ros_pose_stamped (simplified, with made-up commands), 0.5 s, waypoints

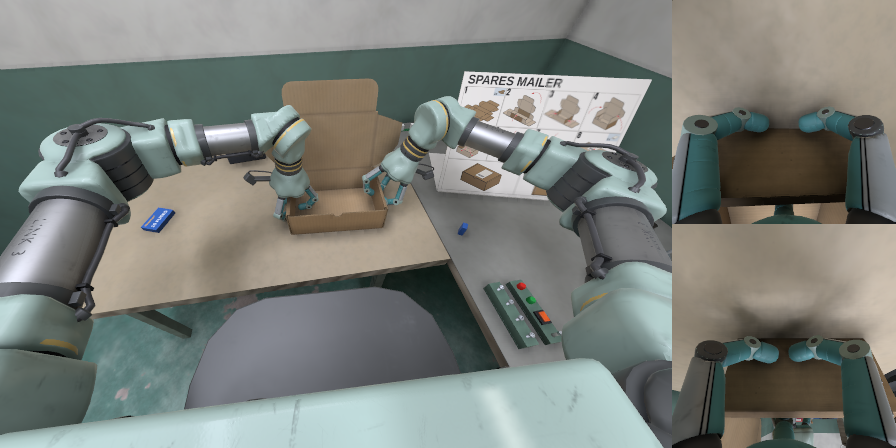R 542 -168 20, 1 42 -91, -86 47 21, 17, tips 0 -15 129, 14 7 130, -16 10 132. L 533 69 5, 5 11 -99, 85 52 11, 37, tips 0 26 132, 23 -13 133, -23 -13 132. Base. Head -6 52. Camera 98 -9 482, 61 -6 -79, -11 -99 0
right_pose: {position: {x: 0.5423, y: -0.1683, z: 0.0204}, orientation: {x: -0.479, y: 0.851, z: 0.184, w: 0.111}}
right_gripper: {position: 0.0171}
right_thumb: {thumb_x: 0.0000, thumb_y: -0.0155, thumb_z: 0.1289}
right_index: {index_x: 0.0137, index_y: 0.0067, index_z: 0.1300}
right_middle: {middle_x: -0.0163, middle_y: 0.0095, middle_z: 0.1320}
left_pose: {position: {x: 0.5332, y: 0.0685, z: 0.0049}, orientation: {x: -0.485, y: -0.872, z: -0.063, w: 0.004}}
left_gripper: {position: 0.0368}
left_thumb: {thumb_x: 0.0000, thumb_y: 0.0263, thumb_z: 0.1325}
left_index: {index_x: 0.0230, index_y: -0.0134, index_z: 0.1332}
left_middle: {middle_x: -0.0229, middle_y: -0.0132, middle_z: 0.1324}
base: {forward: 0.0000, left: 0.0000, turn_left: 0.000}
head: {pan: -0.106, tilt: 0.906}

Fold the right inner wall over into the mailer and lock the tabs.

right_pose: {position: {x: 0.5424, y: -0.1664, z: 0.0174}, orientation: {x: -0.481, y: 0.850, z: 0.187, w: 0.110}}
right_gripper: {position: 0.0207}
right_thumb: {thumb_x: 0.0000, thumb_y: -0.0190, thumb_z: 0.1322}
right_index: {index_x: 0.0164, index_y: 0.0093, index_z: 0.1320}
right_middle: {middle_x: -0.0143, middle_y: 0.0082, middle_z: 0.1313}
left_pose: {position: {x: 0.5330, y: 0.0687, z: -0.0031}, orientation: {x: -0.485, y: -0.872, z: -0.063, w: 0.008}}
left_gripper: {position: 0.0468}
left_thumb: {thumb_x: 0.0000, thumb_y: 0.0262, thumb_z: 0.1332}
left_index: {index_x: 0.0232, index_y: -0.0140, index_z: 0.1330}
left_middle: {middle_x: -0.0357, middle_y: -0.0201, middle_z: 0.1404}
base: {forward: 0.0000, left: 0.0001, turn_left: 0.000}
